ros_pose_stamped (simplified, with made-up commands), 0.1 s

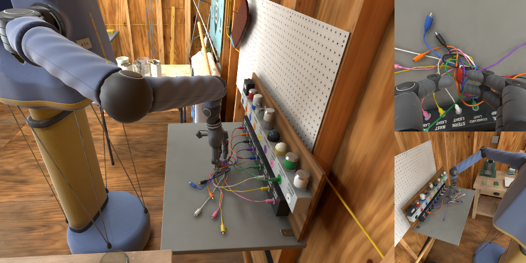R 755 -80 105, 20 2 -98, 3 100 3, 21, tips 0 -23 158, 15 21 160, -15 21 160. Base. Camera 875 -969 837, -21 81 -54, 97 26 1
pose: {position: {x: 0.7552, y: -0.0802, z: 0.1048}, orientation: {x: 0.016, y: 0.995, z: 0.013, w: 0.100}}
gripper: {position: 0.0210}
thumb: {thumb_x: 0.0000, thumb_y: -0.0227, thumb_z: 0.1584}
index: {index_x: 0.0152, index_y: 0.0211, index_z: 0.1599}
middle: {middle_x: -0.0152, middle_y: 0.0206, middle_z: 0.1602}
base: {forward: 0.0000, left: 0.0000, turn_left: 0.000}

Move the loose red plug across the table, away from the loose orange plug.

pose: {position: {x: 0.7594, y: -0.0799, z: 0.0895}, orientation: {x: 0.015, y: 0.993, z: 0.047, w: 0.106}}
gripper: {position: 0.0151}
thumb: {thumb_x: 0.0000, thumb_y: -0.0207, thumb_z: 0.1574}
index: {index_x: 0.0152, index_y: 0.0191, index_z: 0.1589}
middle: {middle_x: -0.0152, middle_y: 0.0186, middle_z: 0.1592}
base: {forward: 0.0000, left: 0.0000, turn_left: 0.001}
